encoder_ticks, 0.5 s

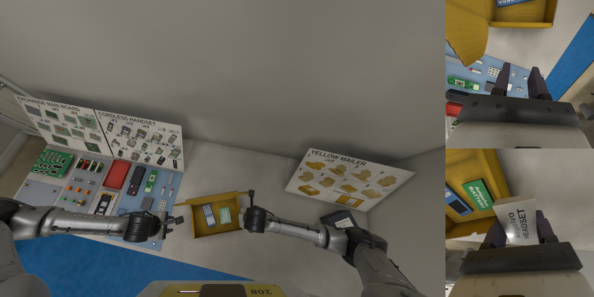R joints 12 35 -77 118 19 -86 70, 194 -113 114, 0 0 -100, 12 -99 0, 53. L joints 51 60 -123 133 21 -51 7, 175 223 176, 0 -24 -97, -100 0 0, 35. Torso joints 597. Base. Head 0 69. Camera 216 0 920, 36 0 -93, 0 -100 0
2185,2450,1170,3390,2266,1072,2849,53,2628,2732,653,3560,2292,1472,2132,35,597,0,0,2048,2048,2829

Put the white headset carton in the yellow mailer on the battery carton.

2218,2280,1147,3281,2257,1013,2848,48,2626,2730,653,3559,2291,1472,2134,35,597,0,0,2048,2050,2828
